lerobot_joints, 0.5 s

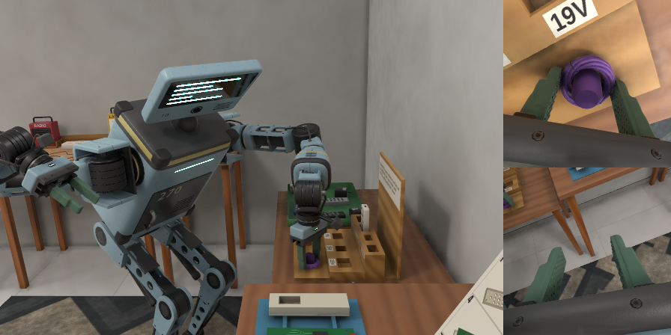R joints 130 131 -57 133 129 -63 -18, 336 -449 320, 73 32 -60, 40 -92 1, 50. L joints 133 13 -107 78 97 -76 -122, 595 50 25, -1 1 -100, -10 -100 -1, 54. Torso joints 191. Base. Camera 1185 -879 643, -62 73 -29, 77 63 -5
{"right_j1.pos": 130.1, "right_j2.pos": 131.1, "right_j3.pos": -57.2, "right_j4.pos": 132.8, "right_j5.pos": 128.7, "right_j6.pos": -62.7, "right_j7.pos": -17.9, "right_grip.pos": 46, "left_j1.pos": 133.5, "left_j2.pos": 13.4, "left_j3.pos": -106.7, "left_j4.pos": 78.0, "left_j5.pos": 97.1, "left_j6.pos": -75.9, "left_j7.pos": -122.3, "left_grip.pos": 49, "t1.pos": 191.2, "forward.pos": 0.0, "left.pos": 0.0, "turn_left.pos": 0.0}

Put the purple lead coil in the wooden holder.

{"right_j1.pos": 130.1, "right_j2.pos": 131.1, "right_j3.pos": -57.2, "right_j4.pos": 132.8, "right_j5.pos": 128.7, "right_j6.pos": -62.7, "right_j7.pos": -17.9, "right_grip.pos": 46, "left_j1.pos": 133.4, "left_j2.pos": 13.4, "left_j3.pos": -106.7, "left_j4.pos": 78.0, "left_j5.pos": 97.0, "left_j6.pos": -75.9, "left_j7.pos": -122.3, "left_grip.pos": 59, "t1.pos": 191.2, "forward.pos": 0.0, "left.pos": 0.1, "turn_left.pos": 0.0}
